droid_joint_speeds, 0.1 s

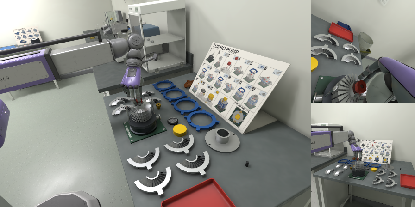R joints 9 91 184 -32 -111 118, 640 -192 151, -1 0 -100, -69 -73 1, 32, tips 14 23 122, 24 70 123, 7 70 123, -8 28 67, -17 31 58. Torso joints 689. Base. Camera 401 -760 516, 41 73 -54, 83 -54 -11

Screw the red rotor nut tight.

[-0.05, 0.01, -0.217, -0.23, 1.12, -1.54, 0.67, 0.009, 0.007, 0.000, 0.000, 0.000, 0.000, 0.000, 0.000, 0.000, -0.005, 0.010, 0.024, 0.003, 0.001, 0.030, 0.000, 0.000, 0.000, 0.00]
